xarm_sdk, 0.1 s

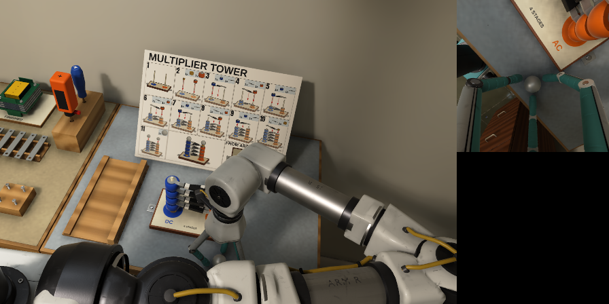R 298 -264 21, 0 0 -100, 33 -95 0, 44, tips 0 -29 199, 24 14 200, -25 14 199. Base. Camera -137 -253 870, 68 0 -74, 10 -99 9
arm.set_servo_cartesian([297.9, -264.3, 20.9, -179.8, 0.0, 19.0])
arm.set_gripper_position(216)
arm.move_thumb(0.0, -29.1, 199.2)
arm.move_index(24.4, 13.6, 199.5)
arm.move_middle(-25.0, 14.4, 199.4)
base.move(0.0, 0.0, 0.0)

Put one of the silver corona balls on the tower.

arm.set_servo_cartesian([298.3, -263.4, 17.0, -180.0, -0.1, 19.0])
arm.set_gripper_position(177)
arm.move_thumb(0.0, -25.1, 199.2)
arm.move_index(19.9, 11.7, 199.5)
arm.move_middle(-21.0, 12.4, 199.4)
